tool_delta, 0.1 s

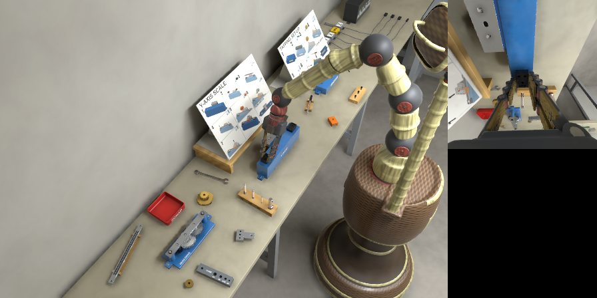R 99 1358 1152, -23 92 -32, 81 0 -58, 29. Base. Camera 1472, -5 75 66, 100 7 0

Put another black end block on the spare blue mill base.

R503500506500500500489 B500500500
